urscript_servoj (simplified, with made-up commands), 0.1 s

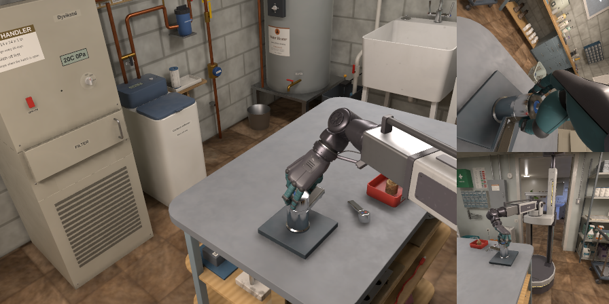R joints 12 89 115 40 -84 -115, 676 -12 999, 33 1 -94, -6 100 -1, 50, tips 15 14 123, 24 78 123, 5 79 123, -8 29 64, -17 31 56. Torso joints 708. Camera 75 590 1678, 71 -47 -53, -59 -80 -9
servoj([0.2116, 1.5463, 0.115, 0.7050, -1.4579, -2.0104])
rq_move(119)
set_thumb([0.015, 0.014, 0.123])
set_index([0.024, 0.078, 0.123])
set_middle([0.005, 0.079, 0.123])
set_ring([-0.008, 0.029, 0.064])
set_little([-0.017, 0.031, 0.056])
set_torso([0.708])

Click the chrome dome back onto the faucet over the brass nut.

servoj([0.2092, 1.5515, 0.115, 0.7019, -1.4596, -2.0049])
rq_move(159)
set_thumb([0.016, 0.039, 0.116])
set_index([0.023, 0.060, 0.120])
set_middle([0.006, 0.063, 0.119])
set_ring([-0.008, 0.029, 0.063])
set_little([-0.017, 0.031, 0.057])
